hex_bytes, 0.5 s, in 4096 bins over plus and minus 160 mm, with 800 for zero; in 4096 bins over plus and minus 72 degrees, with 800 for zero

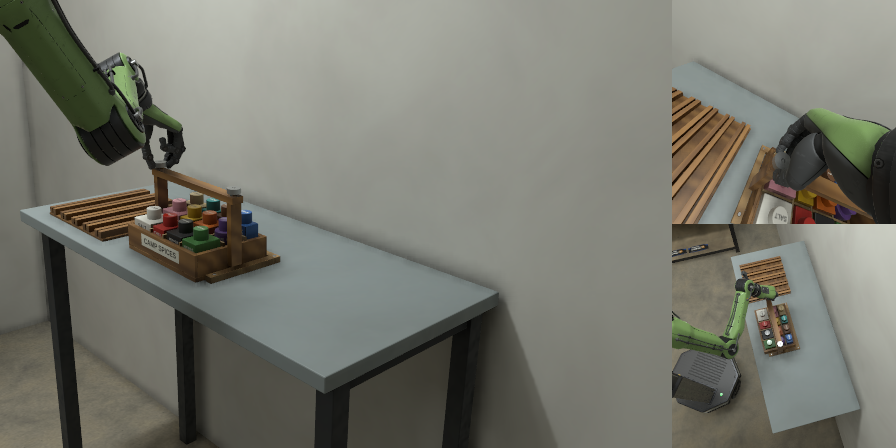R -369 378 1523, -6 100 3, 77 3 63, 21, tips 14 28 124, 23 63 125, 6 63 124, -10 40 63. Base. Camera 557, 1 32 95, 100 -4 0

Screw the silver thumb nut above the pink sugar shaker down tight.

7EA80A80D87F89BB50EBD7DC75882A8068328198078448178008017FA800800800
